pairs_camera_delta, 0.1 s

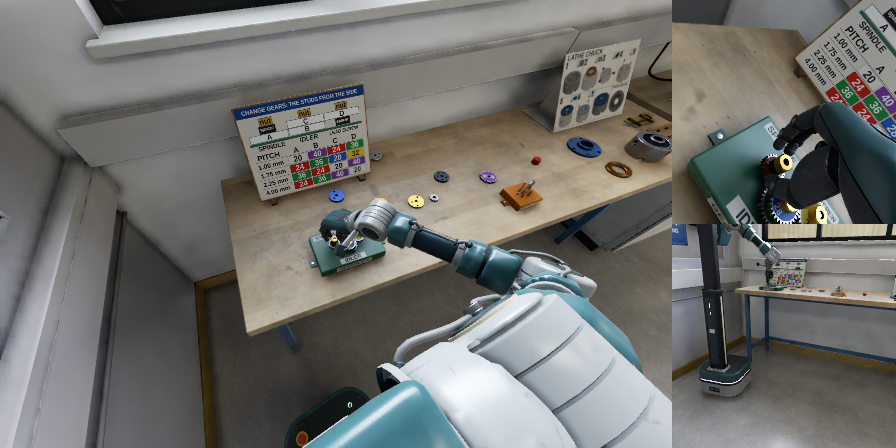R -5 48 781, -5 55 83, -74 -58 34, 28, tips 15 25 124, 23 68 126, 6 69 125, -10 40 66, -22 39 60. Base. Head -30 54. Camera 1597, 0 -58 -81

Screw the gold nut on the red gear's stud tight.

position x=+0 y=-7 z=+0 rotation rx=+0.3 ry=-11.3 rz=-13.8 grip=+1 thumb thumb_x=+0 thumb_y=-1 thumb_z=+0 index index_x=+0 index_y=+0 index_z=+0 middle middle_x=+0 middle_y=-1 middle_z=+0 ring ring_x=+0 ring_y=+0 ring_z=+0 little little_x=+0 little_y=+0 little_z=+0 | base forward=+0 left=+0 turn_left=+0.0 | head pan=+0.1 tilt=+0.0
